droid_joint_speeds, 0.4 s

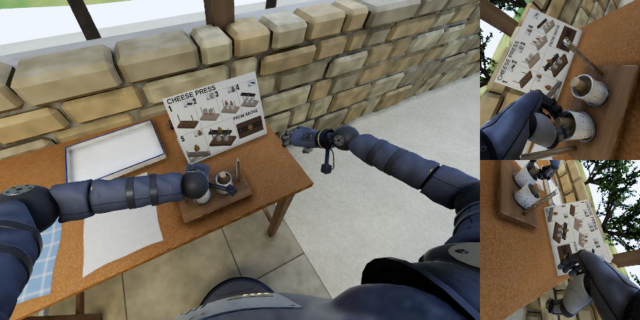R joints 32 59 -51 89 78 -28 -52, 578 -320 144, 40 -12 -91, 51 85 11, 62, tips 15 8 124, 21 85 125, 4 85 125, -13 85 122, -27 88 109. L joints 61 25 -100 103 18 -78 73, 495 62 120, 7 26 -96, -96 26 0, 17, tips 15 -31 124, 21 -62 125, 4 -63 125, -12 -56 122, -28 -58 109. Torso joints 911. Base. Camera 122 -14 754, 58 -11 -81, -19 -98 0

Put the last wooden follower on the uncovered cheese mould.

[0.00, 0.00, 0.00, 0.00, 0.00, 0.00, 0.00, 0.36, 0.000, 0.000, 0.000, 0.000, 0.000, 0.000, 0.000, 0.000, 0.000, 0.000, 0.000, 0.000, 0.000, 0.000, 0.000, 0.00, 0.00, 0.00, 0.00, 0.00, 0.00, 0.00, 0.71, -0.003, 0.049, 0.009, 0.002, -0.038, 0.007, -0.001, -0.029, 0.005, 0.000, -0.023, 0.000, -0.001, -0.022, 0.000, 0.000, 0.000, 0.000, 0.000]
